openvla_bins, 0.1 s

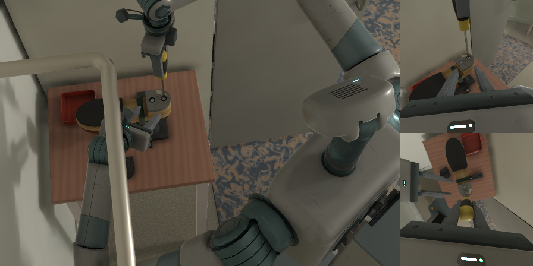R -104 -177 1496, -1 47 88, 27 -85 46, 31. L -148 -51 1575, 30 -37 88, 93 34 -17, 50. Base. Camera 1586, 1 -47 -88

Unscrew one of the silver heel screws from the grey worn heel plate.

128 128 128 128 148 165 0 128 128 128 128 128 128 100 128 128 128
